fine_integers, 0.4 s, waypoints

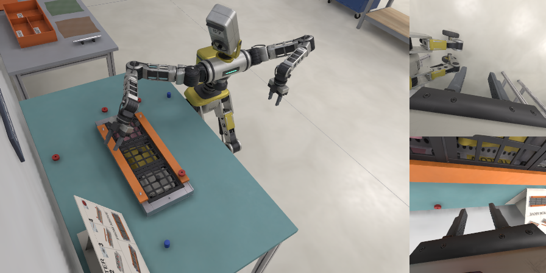R 204 -746 130, 24 -64 -73, 93 36 -1, 50. L 329 164 142, 0 0 -100, 100 1 0, 50. Base. Camera 1197 -1005 1267, -53 43 -73, 55 83 9
20375,-74561,12957,13926,20425,-5588,5044,32889,16353,14219,22134,22262,11,4985,0,0,0

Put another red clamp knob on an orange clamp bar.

9224,-85798,10276,15592,17413,-7759,5044,32897,16344,14234,22133,22262,17,4985,-24,1,0
